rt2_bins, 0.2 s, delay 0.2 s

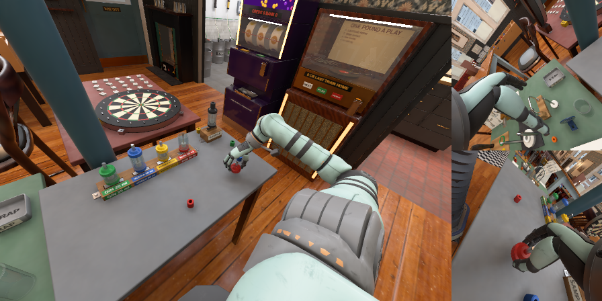R 310 -465 49, 0 -1 -100, 63 78 -1, 34, tips 12 15 105, 17 62 106, 3 62 105. L 515 204 284, 0 0 -100, -100 0 0, 81, tips 13 10 103, 18 -89 104, 3 -90 105. Base. Head -52 37. Camera 115 -70 516, 40 -63 -66, -78 -61 11

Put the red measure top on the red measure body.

0 160 136 145 128 128 141 195 128 128 128 128 128 128 128 128 128 128 128 128 128 128 128 0 128 128 128 128 128 128 128 128 128 128 128 128 128 128
